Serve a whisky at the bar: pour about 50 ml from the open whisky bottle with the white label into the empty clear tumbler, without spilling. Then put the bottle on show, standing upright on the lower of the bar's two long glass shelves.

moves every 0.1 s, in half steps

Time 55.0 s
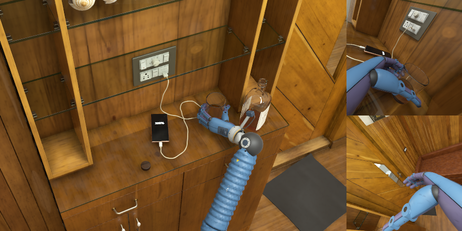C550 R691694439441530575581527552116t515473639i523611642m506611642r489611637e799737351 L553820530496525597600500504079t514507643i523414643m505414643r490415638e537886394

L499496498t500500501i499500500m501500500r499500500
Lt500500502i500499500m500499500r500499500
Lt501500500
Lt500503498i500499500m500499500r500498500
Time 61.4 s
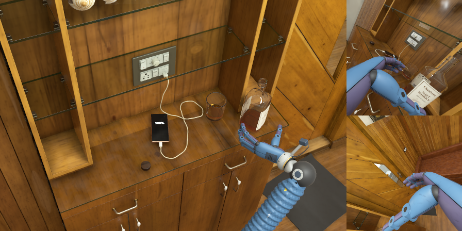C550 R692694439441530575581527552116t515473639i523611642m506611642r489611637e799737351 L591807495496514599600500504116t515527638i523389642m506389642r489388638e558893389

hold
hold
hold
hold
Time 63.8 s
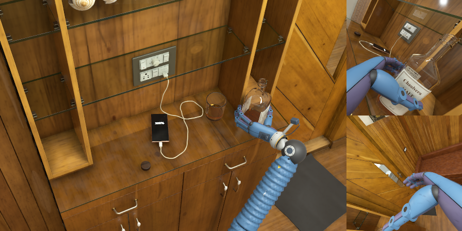C550 R692694439441530575581527552116t515473639i523611642m506611642r489611637e799737351 L589811520496514599600500504100t515513643i523399642m506398642r489397638e559888400

Lt500499501i500505500m500505500r500505500
Lt500506499i500505500m500505500r500505500
Li500505500m500505500r500505500
Li500505500m500505500r500505500
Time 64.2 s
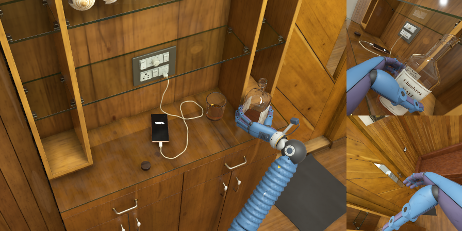C550 R692694439441530575581527552116t515473639i523611642m506611642r489611637e799737351 L589811520496514599600500504097t515517642i523405642m506404642r489405637e559888400

Lt500489503m500501500r500505500
Lt500472504i500512500m500505499
Lt501459503i499519499m500509499r500505500
Lt501457502i499523499m500512499r500507500
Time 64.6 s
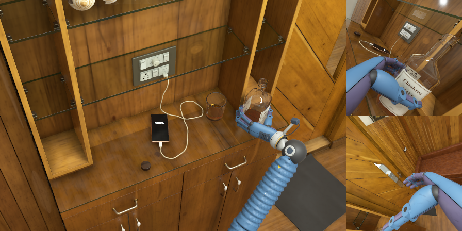C550 R692694439441530575581527552116t515473639i523611642m506611642r489611637e799737351 L589811520496514599600500504089t515509643i523407642m506405642r489405637e559888400

Li499524498m500513498
Lt501461501
hold
Lm500513499
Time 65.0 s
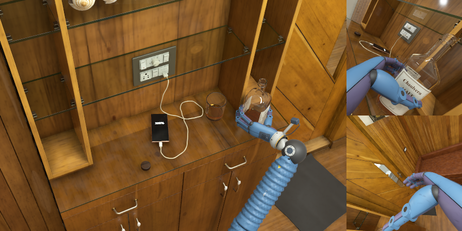C550 R692694439441530575581527552116t515473639i523611642m506611642r489611637e799737351 L589811520496514599600500504089t515510643i523407642m506405642r489405637e559888400

hold
L498490499
L498480499
L496468495
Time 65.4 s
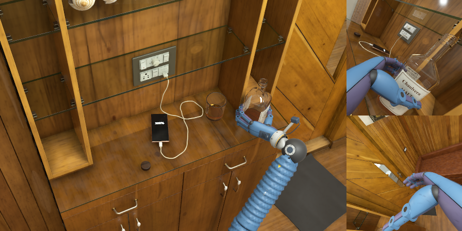C550 R691694439441530575581527552116t515473639i523611642m506611642r489611637e799737351 L589809521496514599600500504090t512511643i523406642m505404642r489404638e559888400

L496458487t505460501r501508500
L496456480e503490516
L498464480t506460501i498524498e499492511
L497478484e500496506
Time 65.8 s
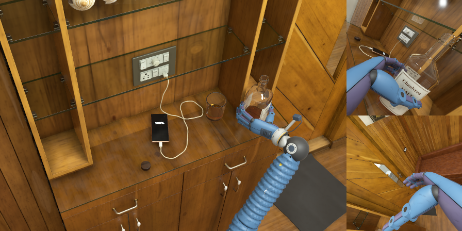C550 R691694439441530575581527552116t515473639i523611642m506611642r489611637e799737351 L588802517496514599600500504089t514510643i522406642m505404642r489405638e560886403

Le501500502
hold
hold
hold
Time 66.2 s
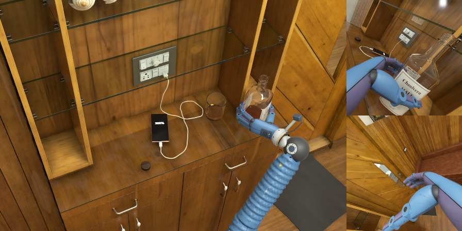C550 R692694439441530575581527552116t515473639i523611642m506611642r489611637e799737351 L588802517496514599600500504090t514510643i522406642m505404642r489405638e560886403

hold
hold
L501494498
L501492498
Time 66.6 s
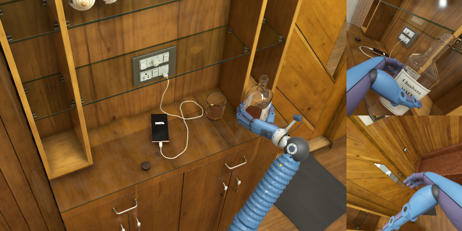C550 R691694439441530575581527552116t515473639i523611642m506611642r489611637e799737351 L588802517496514599600500504090t514510643i522406642m505404642r489405638e560886403

hold
L499494496t505461501
hold
hold
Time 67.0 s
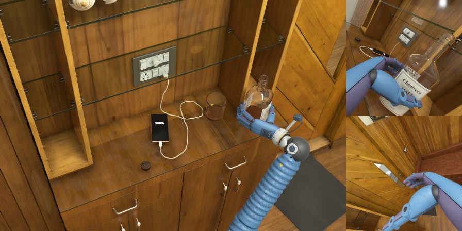C550 R691694439441530575581527552116t515473639i523611642m506611642r489611637e799737351 L589802517496514599600500504090t515510643i522406642m505404642r489405638e560886403

L493482492500494500500
L487466485500488500500
L481446478500484500500e520480532
L473430472500480500500t503462501e528474540
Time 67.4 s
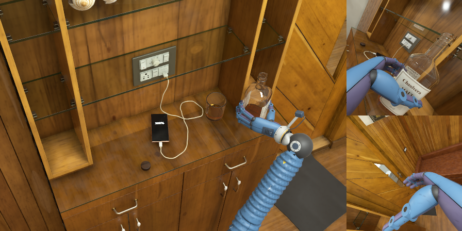C550 R691694439441530575581527552116t515473639i523611642m506611642r489611637e799737351 L585795514487514598599500513090t515510643i522406642m505404642r489405638e563884407

L463414467500476500500e562476540
L456404465500476500500e565470546
L455400467500478500500e539458555
L449398469500480500500e512448563
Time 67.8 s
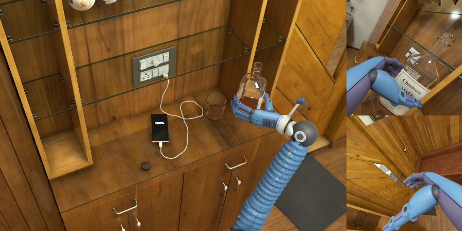C550 R692694439441530575581527552116t515473639i523611642m506611642r489611637e799737351 L576776507471514595596500529090t515510643i522406642m505404642r489405638e573877417

L448398471500484500500e521448558
L446398472500488500500e532450553
L447398474500490500500e535448550
L447400474500492500500e516444554
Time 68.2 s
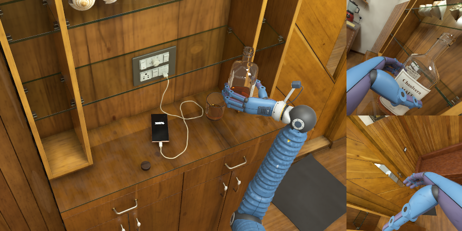C550 R691694439441530575581527552116t515473639i523611642m506611642r489611637e799737351 L564756502464514592593500537090t515510643i522406642m505404642r489405638e578866428

L445400474502494499500e498436557
L443400475502494499500e507434554
L443398475500494500500e533432549
L446400478500494500500e529430548
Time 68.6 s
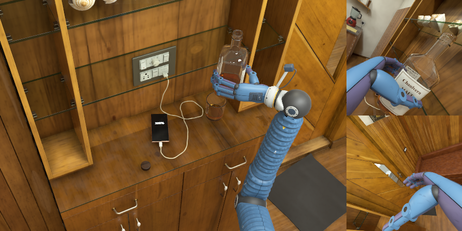C550 R691694439441530575581527552116t515473639i523611642m506611642r489611637e799737351 L552736497460515591591500540090t515510643i522406642m505404642r489405638e581851440

L444410493e501432546
L441422513500496500500t502462502i500525498e481438541
L442446538500496500500e475456528
L450470556e473476514
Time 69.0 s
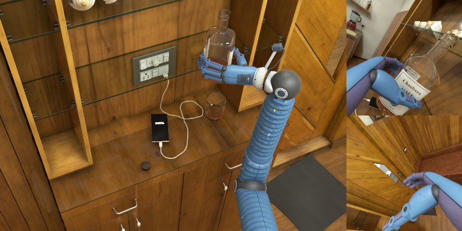C550 R691694439441530575581527552116t515473639i523611642m506611642r489611637e799737351 L540722502457515589590500543090t514511643i523406642m505404642r489405638e579837449

L457490567
L463496567
L467498566t505462502i499524498r500508500
L467498566
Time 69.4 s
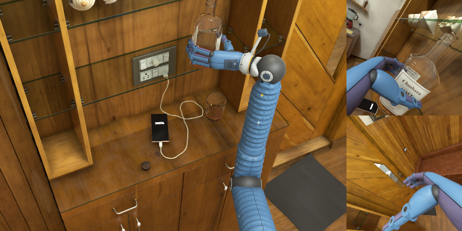C550 R691694439441530575581527552116t515473639i523611642m506611642r489611637e799737351 L532723517457515589590500543090t514510643i523406642m505405642r489405638e575835450

L469498565e478494504
L470500561
L476498547
L484496530
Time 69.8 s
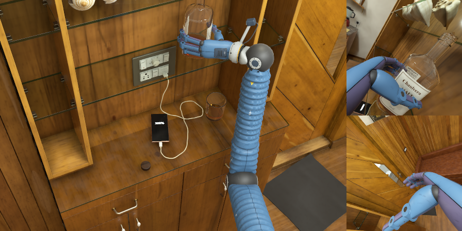C550 R691694439441530575581527552116t515473639i523611642m506611642r489611637e799737351 L527724529457515589590500543090t514510643i523406642m505405642r489405638e572832452

L495494512
L500494500
hold
hold
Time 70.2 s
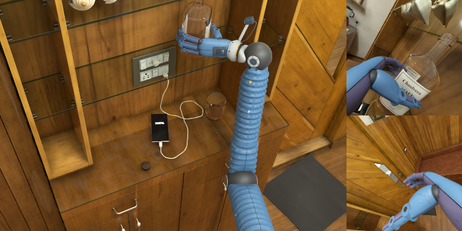C550 R691694439441530575581527552116t515473639i523611642m506611642r489611637e799737351 L526724531457514589590500543090t514510643i523406642m505405642r489405638e571832452

hold
hold
Lt505462502
L503492497
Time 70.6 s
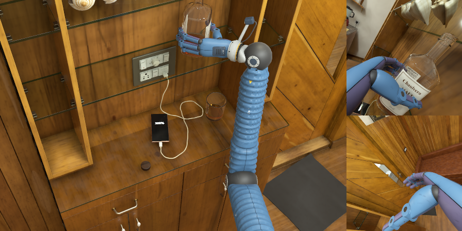C550 R691694439441530575581527552116t515473639i523611642m506611642r489611637e799737351 L526724531457514589590500543090t515511643i523406642m505405642r489405638e571832452

L505492496
hold
hold
hold
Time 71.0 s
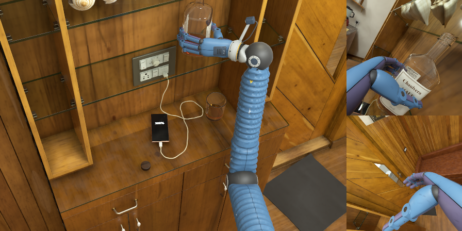C550 R691694439441530575581527552116t515473639i523611642m506611642r489611637e799737351 L526724531457514589590500543090t515511643i523406642m505405642r489405638e572832452

L499496496
L497500497
L497504497
L498504499
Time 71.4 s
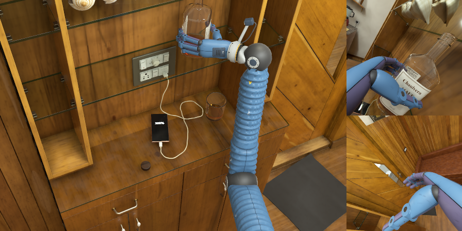C550 R691694439441530575581527552116t515473639i523611642m506611642r489611637e799737351 L526725531457514589590500543090t515511643i523406642m505405642r489405638e571833451

L499504498
L501502496
L501500496
L501500496
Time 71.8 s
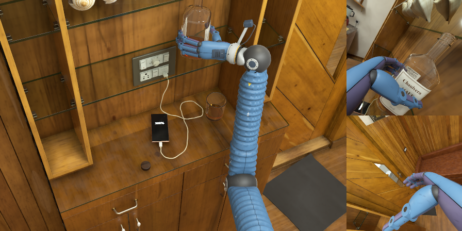C550 R691694439441530575581527552116t515473639i523611642m506611642r489611637e799737351 L526727531457514589590500543090t515511643i523406642m505405642r489405638e571834451

L501500496
L501500496t503463502m500513499r501508500
L501494496
hold
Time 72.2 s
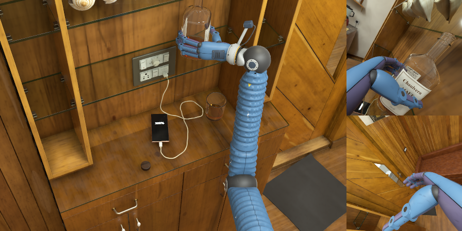C550 R691694439441530575581527552116t515473639i523611642m506611642r489611637e799737351 L526727531457514589590500543090t516511643i523406642m506405643r489405638e571835450

hold
hold
hold
hold
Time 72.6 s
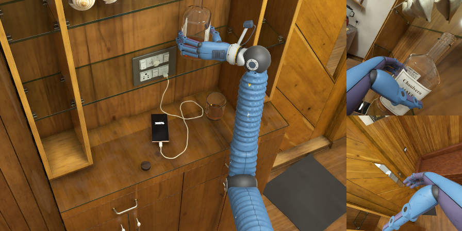C550 R691694439441530575581527552116t515473639i523611642m506611642r489611637e799737351 L526727531457514589590500543090t515511643i523406642m505405643r489405638e571835450

Lt501478503i499515500m500508500r500504500
Lt500496501i500503500m500501500r500501500
Lt500501500i500499500m500499500r500499500
hold
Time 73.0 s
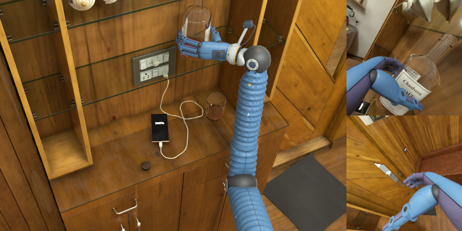C550 R691694439441530575581527552116t515473639i523611642m506611642r489611637e799737351 L526727531457514589590500543094t514514643i523405642m505404643r489405638e571835450

Lt501499501i500499500m500499500r500499500
Li500499500m500499500r500499500
L499496498t501501500i500496500m500496500r500496500
Lt502507498i500489500m500489500r500490500
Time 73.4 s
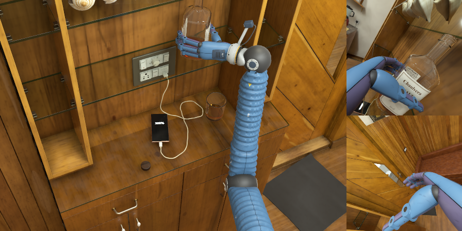C550 R691694439441530575581527552116t515473639i523611642m506611642r489611637e799737351 L526727531457514589590500543101t515517642i523401642m505400643r489401638e571835450

Lt502511496i500485499m500487499r500487500
Li500490499m501491499r501490500
Lt499505498i500497500
hold
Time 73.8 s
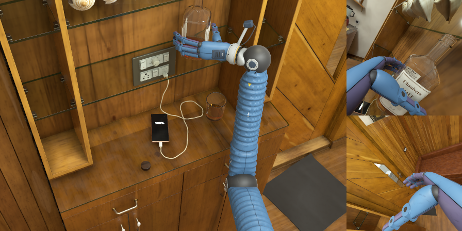C550 R691694439441530575581527552116t515473639i523611642m506611642r489611637e799737351 L526727531457514589590500543116t516527639i523389642m506389642r490389638e571835450

Lt499500500r500499499
hold
L502496491
L509496481
